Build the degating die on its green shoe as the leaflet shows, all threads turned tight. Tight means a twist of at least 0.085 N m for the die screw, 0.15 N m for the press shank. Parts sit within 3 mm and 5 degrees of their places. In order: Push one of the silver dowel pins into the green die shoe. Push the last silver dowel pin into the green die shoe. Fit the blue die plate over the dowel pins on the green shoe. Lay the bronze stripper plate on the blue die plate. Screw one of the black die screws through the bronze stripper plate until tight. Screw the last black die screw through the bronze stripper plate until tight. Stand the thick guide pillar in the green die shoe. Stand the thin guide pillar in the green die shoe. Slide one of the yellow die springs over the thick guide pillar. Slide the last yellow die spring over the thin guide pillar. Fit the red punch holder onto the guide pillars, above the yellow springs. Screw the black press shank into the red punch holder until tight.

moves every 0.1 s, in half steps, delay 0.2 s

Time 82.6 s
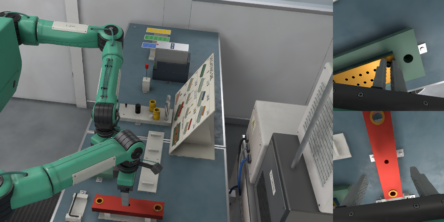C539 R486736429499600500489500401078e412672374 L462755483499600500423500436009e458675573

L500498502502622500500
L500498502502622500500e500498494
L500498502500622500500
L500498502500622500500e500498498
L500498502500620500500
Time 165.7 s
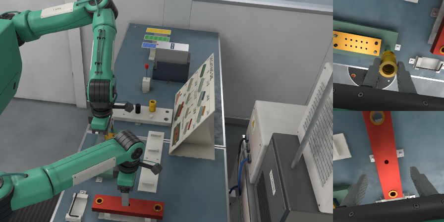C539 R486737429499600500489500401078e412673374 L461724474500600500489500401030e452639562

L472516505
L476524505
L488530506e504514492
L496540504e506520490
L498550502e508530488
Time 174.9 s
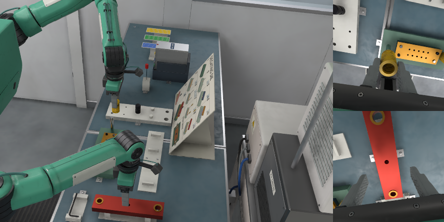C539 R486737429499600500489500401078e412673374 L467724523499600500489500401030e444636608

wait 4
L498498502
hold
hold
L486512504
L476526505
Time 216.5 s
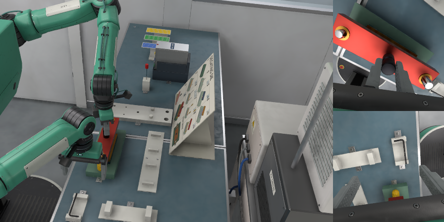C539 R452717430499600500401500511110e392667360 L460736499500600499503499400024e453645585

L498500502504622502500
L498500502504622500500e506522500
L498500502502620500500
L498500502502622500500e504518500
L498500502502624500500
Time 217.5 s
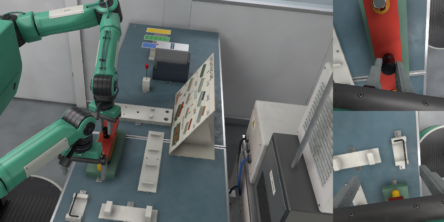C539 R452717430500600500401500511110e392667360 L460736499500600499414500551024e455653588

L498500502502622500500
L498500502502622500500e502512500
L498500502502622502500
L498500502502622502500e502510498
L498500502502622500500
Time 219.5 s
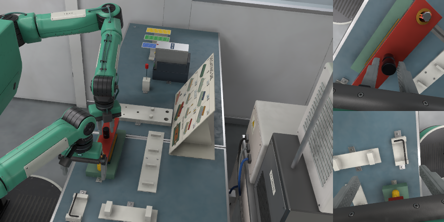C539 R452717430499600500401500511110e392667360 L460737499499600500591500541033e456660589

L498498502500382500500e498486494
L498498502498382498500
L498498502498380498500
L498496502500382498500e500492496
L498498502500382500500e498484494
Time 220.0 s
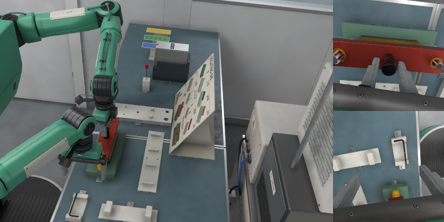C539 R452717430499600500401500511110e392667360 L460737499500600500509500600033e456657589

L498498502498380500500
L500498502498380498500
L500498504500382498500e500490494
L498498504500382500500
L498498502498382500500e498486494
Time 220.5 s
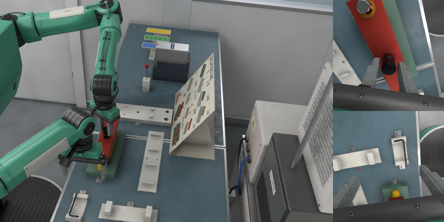C539 R452717430499600500401500511110e392667360 L460737499500600500410500544033e455654588

L498500502498382498500
L498498502500382498500e496482492
L498496502500380498500
L498498502498380500500
L498498502498382500500e498486494
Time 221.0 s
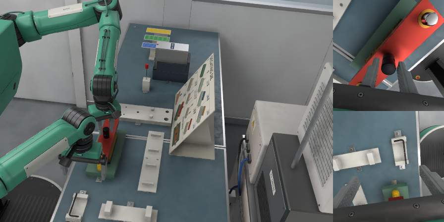C539 R452717430499600500401499511110e392667360 L460737499500600500414501449033e455650587

L500498502498382498500
L498496502500390498500e496482490
L496500502498412500500
L500498502498442500467
L500498504500472500500
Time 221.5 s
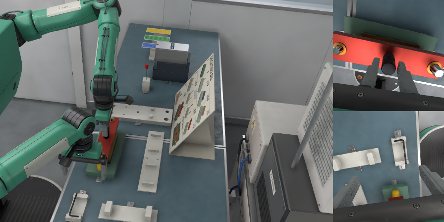C539 R452717430499600500401499511110e392667360 L460737499500600501501501400033e454646585

hold
hold
L498498502500518500500
L498498502500560500500e502506500
L498498502500596500500
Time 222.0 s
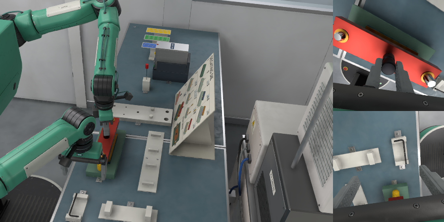C539 R452717430499600500401500511110e392667360 L460737499500600500515500401024e454645585

L498498502502610500500
L498498502502614500500e506522504
L498498502502614500500
L498498502502614500500e504516500
L498498502502612500500
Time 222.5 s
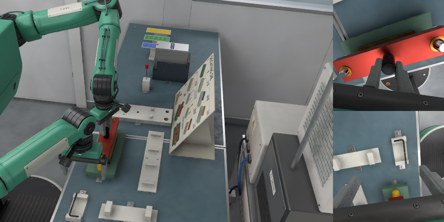C539 R452717430499600500401499511110e392667360 L460737499500600499434500425024e454649587

L498498502504612500500e504516498
L498498502504612500500e502510498
L498498502502612500500
L498498502502612500500e502512502
L498498502502614500500
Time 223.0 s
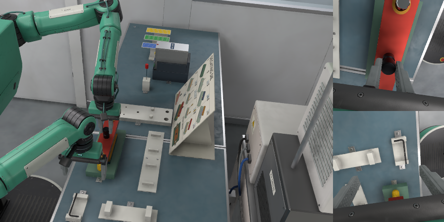C539 R452717430499600500401499511110e392667360 L460737499500600500402500518024e455652588

L496498502502614500500e502512500
L496498502502614502500
L496498502502612502500e502510500
L496498502502612502500
L496500502502612502500
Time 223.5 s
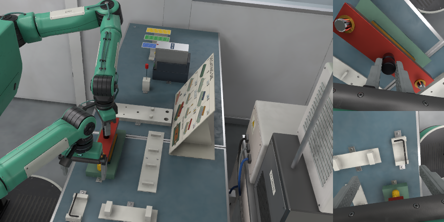C539 R452717430499600500401500511110e392667360 L460737499500600500467500594024e455656589

L498500502502606502500e502510498
L498500502502590502500
L498500502502568500500
L498500502502546500500
L498498502502530500500
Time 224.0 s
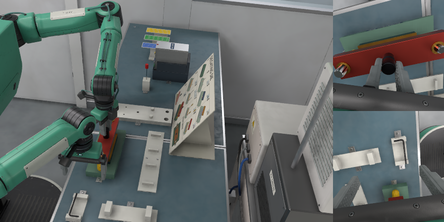C539 R452717430500600500401500511110e392667360 L460737499500600499559501581024e456659590

L498498502500516500500
hold
hold
L498498502500502500513
hold
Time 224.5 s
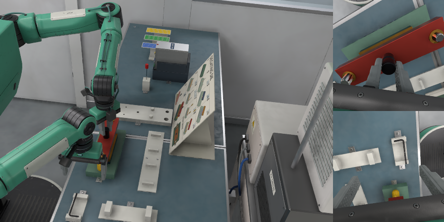C539 R452717430499600500401499511110e392667360 L460737499500600500569501572024e456659590

hold
hold
hold
L498484504
L496466502
L496460504500496500500e496476500
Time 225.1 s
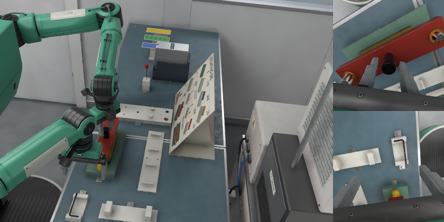C539 R452717430499600500401500511110e392667360 L460737499500600500570501572037e456659590

L498468506500490500517
L495466522500482500500
L493460542500474500523
L490452568500470498500
L485450586500472500513e471474579
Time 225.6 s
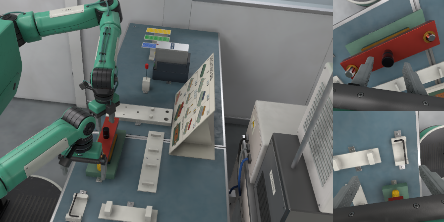C539 R452717430499600500401499511110e392667360 L459727502500600500562500578065e454653595

L483452593500476500500e463474591
L483456597500478500517e457480593
L483462591500476502500e455486587
L485466582500474502510
L488476558500476500500
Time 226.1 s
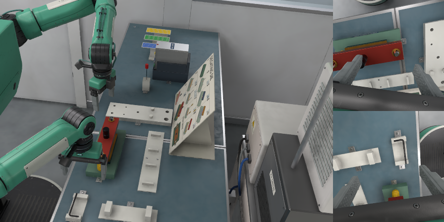C539 R452717430499600500401499511110e392667360 L456715525500600499542500591101e443646619

L493486532502482500500
L498494512502490500500
hold
hold
L496498500500500500500
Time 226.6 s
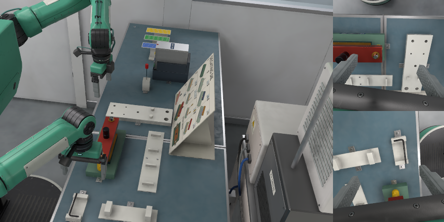C539 R452717430499600500401500511110e392667360 L454711535500600500527500596110e438646626

hold
hold
hold
hold
hold
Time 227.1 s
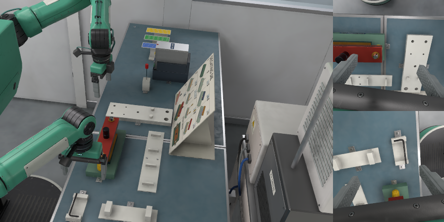C539 R452717430499600500401500511110e392667360 L454711535500600500526500596110e438645626

hold
hold
hold
hold
hold
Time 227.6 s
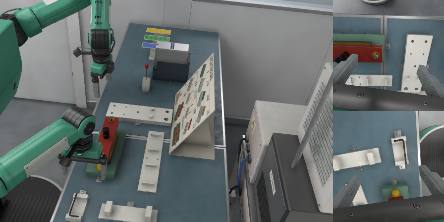C539 R452717430499600500401500511110e392667360 L454711535500600500526500596110e438645626

done
